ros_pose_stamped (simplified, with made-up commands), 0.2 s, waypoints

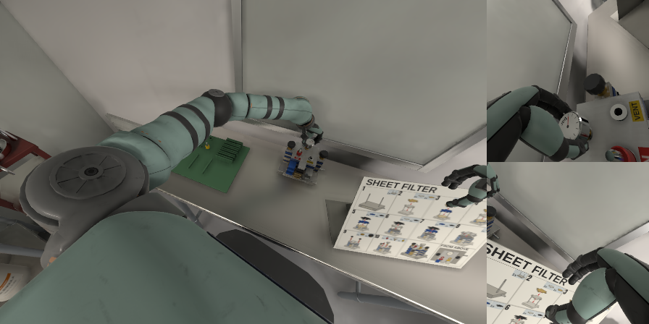R 445 -269 335, 0 -1 -100, 100 1 0, 43, tips 12 12 104, 18 67 105, 3 67 106. L 608 58 163, 0 1 -100, -73 68 1, 35, tips 13 -17 104, 17 -65 105, 3 -64 106. Base. Head 33 54. Camera 59 38 674, 50 32 -81, 54 -84 0
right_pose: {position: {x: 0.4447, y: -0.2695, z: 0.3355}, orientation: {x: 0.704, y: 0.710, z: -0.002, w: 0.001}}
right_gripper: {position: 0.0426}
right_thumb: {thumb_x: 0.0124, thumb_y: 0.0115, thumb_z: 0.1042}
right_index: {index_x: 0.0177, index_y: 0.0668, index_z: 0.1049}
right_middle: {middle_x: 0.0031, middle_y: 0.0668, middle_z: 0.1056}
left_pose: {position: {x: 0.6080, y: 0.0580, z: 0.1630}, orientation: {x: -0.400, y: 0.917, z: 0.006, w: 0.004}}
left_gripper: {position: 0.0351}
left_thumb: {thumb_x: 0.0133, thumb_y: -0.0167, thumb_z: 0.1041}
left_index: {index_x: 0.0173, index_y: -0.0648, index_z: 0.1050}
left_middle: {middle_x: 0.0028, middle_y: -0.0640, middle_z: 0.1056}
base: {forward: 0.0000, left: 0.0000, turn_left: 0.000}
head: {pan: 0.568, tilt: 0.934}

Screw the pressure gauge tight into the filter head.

right_pose: {position: {x: 0.4436, y: -0.2695, z: 0.3359}, orientation: {x: 0.705, y: 0.710, z: -0.002, w: 0.002}}
right_gripper: {position: 0.0427}
right_thumb: {thumb_x: 0.0126, thumb_y: 0.0112, thumb_z: 0.1042}
right_middle: {middle_x: 0.0026, middle_y: 0.0674, middle_z: 0.1055}
left_pose: {position: {x: 0.6073, y: 0.0588, z: 0.1632}, orientation: {x: -0.255, y: 0.967, z: 0.001, w: 0.001}}
left_gripper: {position: 0.0204}
left_thumb: {thumb_x: 0.0123, thumb_y: -0.0267, thumb_z: 0.1031}
left_index: {index_x: 0.0173, index_y: -0.0558, index_z: 0.1040}
left_middle: {middle_x: 0.0038, middle_y: -0.0591, middle_z: 0.1046}
base: {forward: -0.0001, left: 0.0000, turn_left: 0.000}
head: {pan: 0.567, tilt: 0.934}
